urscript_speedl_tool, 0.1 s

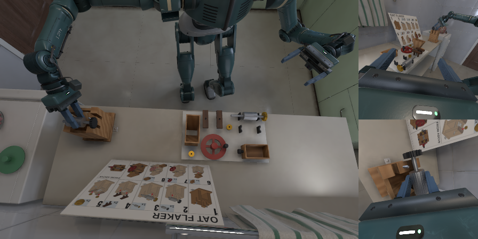R -374 563 163, 18 75 -64, -5 -64 -76, 35. L 422 548 349, -87 7 -48, -47 10 87, 110. Base. Camera 739, -2 96 29, 100 2 0

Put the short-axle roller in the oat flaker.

speedl(in_tool([0.000, -0.008, 0.013, 0.00, 0.00, 0.00]), a=5) # right
rq_move(196) # right
speedl(in_tool([0.000, 0.000, 0.000, 0.00, 0.00, 0.00]), a=5) # left
rq_move(0) # left
set_base([0.000, 0.000, 0.00])
